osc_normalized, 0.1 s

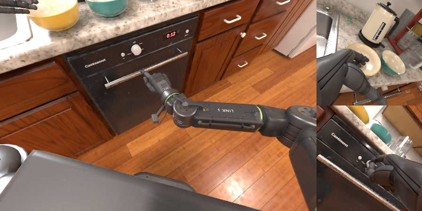R 466 137 759, 50 52 -69, 52 46 72, 0, tips 27 66 79, 24 92 102, 4 34 54, -9 31 49, -19 32 46. L 420 391 1034, 56 -72 -41, -70 -67 23, 81, tips 13 10 103, 18 -89 104, 3 -89 105, -11 -90 102, -24 -88 86. Camera 120 18 1170, 53 13 -84, 23 -97 0

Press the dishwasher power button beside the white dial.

[-0.006, -0.011, 0.001, 0.000, 0.000, 0.000, 1.00, 0.000, 0.000, 0.000, 0.000, 0.000, 0.000, 0.000, 0.000, 0.000, 0.000, 0.000, 0.000, 0.000, 0.000, 0.000, 0.000, 0.000, 0.000, 0.000, 0.000, 0.000, -1.00, 0.000, 0.000, 0.000, 0.000, 0.000, 0.000, 0.000, 0.000, 0.000, 0.000, 0.000, 0.000, 0.000, 0.000, 0.000]
